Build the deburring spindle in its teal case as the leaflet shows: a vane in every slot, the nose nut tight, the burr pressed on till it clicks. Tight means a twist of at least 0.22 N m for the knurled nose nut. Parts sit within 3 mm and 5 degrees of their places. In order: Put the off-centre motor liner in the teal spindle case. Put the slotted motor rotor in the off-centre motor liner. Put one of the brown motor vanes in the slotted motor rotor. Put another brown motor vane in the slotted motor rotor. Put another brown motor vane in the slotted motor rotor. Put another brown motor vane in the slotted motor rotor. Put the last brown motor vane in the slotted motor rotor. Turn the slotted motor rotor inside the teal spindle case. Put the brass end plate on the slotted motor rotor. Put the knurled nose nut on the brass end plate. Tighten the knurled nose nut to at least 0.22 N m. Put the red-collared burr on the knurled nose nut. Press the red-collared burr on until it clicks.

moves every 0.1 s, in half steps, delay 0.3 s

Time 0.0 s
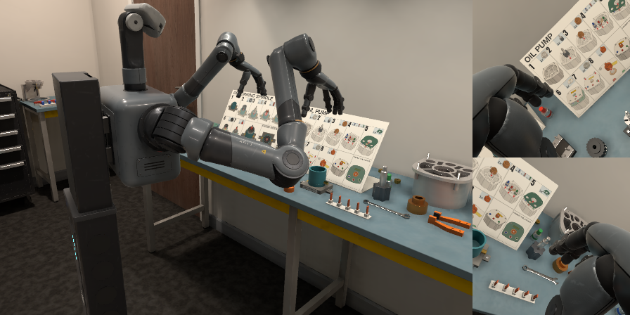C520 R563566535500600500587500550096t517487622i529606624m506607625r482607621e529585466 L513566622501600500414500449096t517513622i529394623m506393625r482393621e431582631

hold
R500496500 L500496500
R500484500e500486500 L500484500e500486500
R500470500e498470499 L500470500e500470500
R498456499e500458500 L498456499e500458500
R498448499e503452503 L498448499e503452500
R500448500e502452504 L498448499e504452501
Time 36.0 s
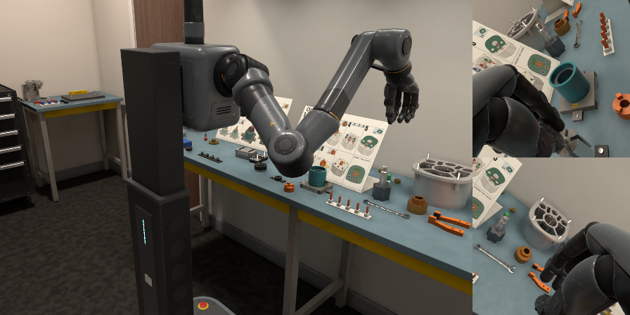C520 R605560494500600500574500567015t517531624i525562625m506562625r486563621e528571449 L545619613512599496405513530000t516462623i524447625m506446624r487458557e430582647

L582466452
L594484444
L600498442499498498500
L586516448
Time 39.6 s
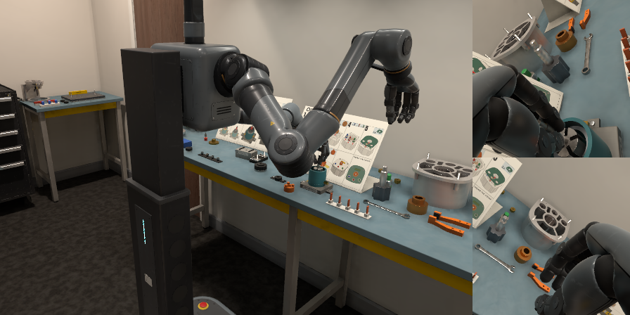C520 R605560494500600500574500567015t517531624i525562625m506562625r486563621e528571449 L580627593513599494405514528000t516462623i524447625m506446624r487458557e466584633

L500504500
L500506500
L499508498
L497508500
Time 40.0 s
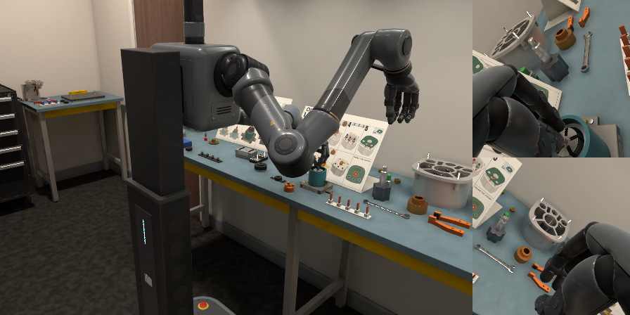C520 R605560494500600500574500567015t517531624i525562625m506562625r486563621e528571449 L580629593513599494405514528000t516462623i524447625m506446624r487458557e466585633

L498508501
hold
L500502500
hold
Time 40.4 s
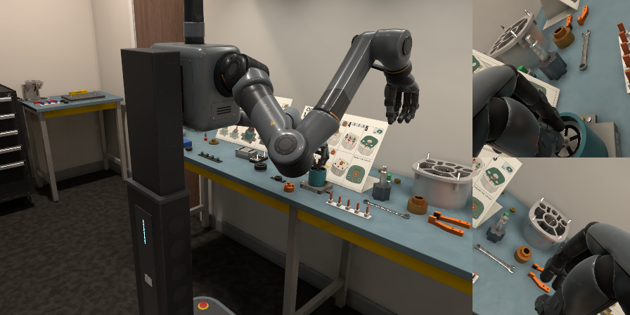C520 R605560494500600500574500567015t517531624i525562625m506562625r486563621e528571449 L580631593513599494405514528000t516462623i524447625m506446624r487458557e466585632

hold
L500498500
hold
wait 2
Lr500499499
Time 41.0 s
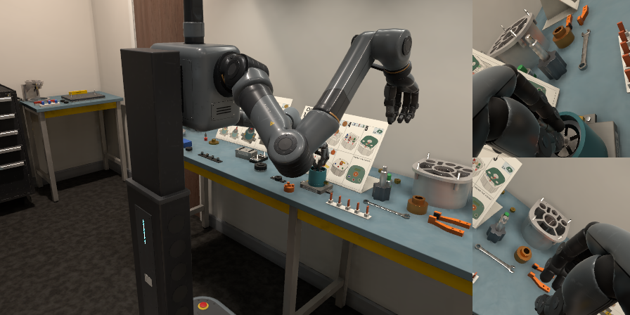C520 R605560494500600500574500567015t517531624i525562625m506562625r486563621e528571449 L580631593513599494405514528000t516462623i524447625m506446624r487458557e466585632

L500502500t502491497i500506498m500503498r500500501
L500504500500498500500t501499499i500498499m500497499r500501504
Lt501507501i501490500m500490501r500502507
Lt500509501i501486501m500489501
Lt500509501i501489500m500491501r500500506
Lt500504500i500496500m500496500r500500504
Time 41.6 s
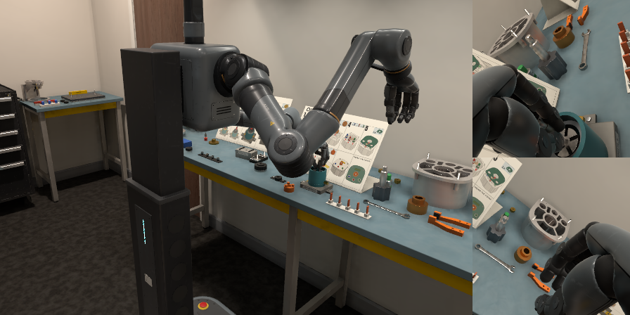C520 R605560494500600500574500567015t517531624i525562625m506562625r486563621e528571449 L580631593513599494405514528000t516463623i524446625m506446624r487458558e466586632

Lm500499500
Ri500501500 Li500501500
Rt500495501i501507502m500497497r500499499
Rt499482502i502520503m500486486r501490493
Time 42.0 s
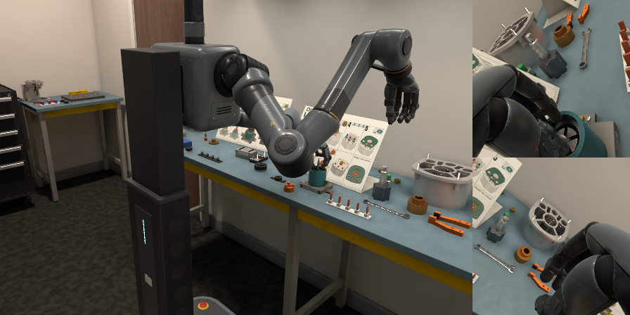C520 R605560494500600500574500567015t517531624i525562625m506562625r486563621e528571449 L580632593513599494405514527021t517472624i525434625m506434625r487459566e466586631

Rt499467501i503533501m500482469r501478474
Rt500463498i503534497m500488461r501479459
Rt501473496m500495470r500489460
Ri501510497r500498475
Rm500499494
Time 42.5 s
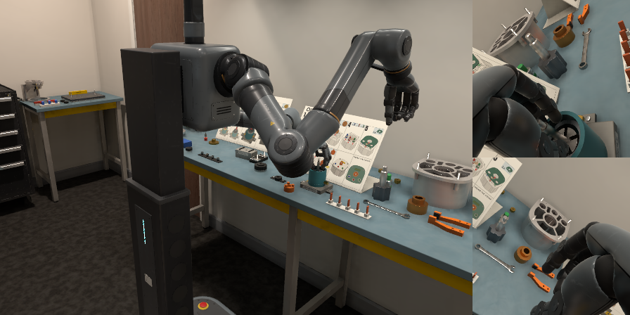C520 R605560494500600500574500567035t516514626i527583628m506548609r487550611e528571449 L580632593513599494405514527021t517472624i525435625m506435625r487459567e466586631

Rm500500495r500500495
R498498501r500501496 L498498501t500503500i500498500m500497500
R498490510500498500500 L498486501t500507500i501493500m500493500
R493484523500494500500 L500468500t500507500
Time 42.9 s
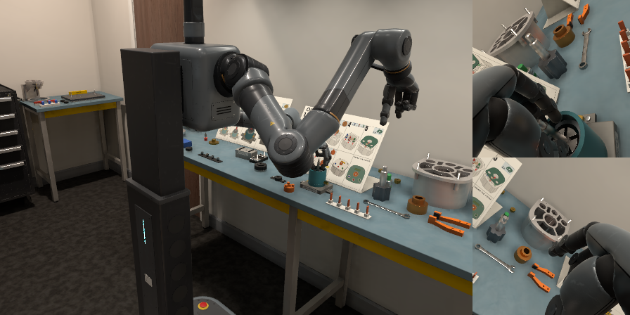C520 R605560494500600500574500567069t517488622i529604624m506543579r487539571e528571449 L580632593513599494405514527021t517472624i525435625m506435625r487459567e466586631

R483486555500488500500 L498440501
R475490587502480499500 L495418504
R469494610502472499500 L486410511501498502500
R466498620502466499500 L475414520
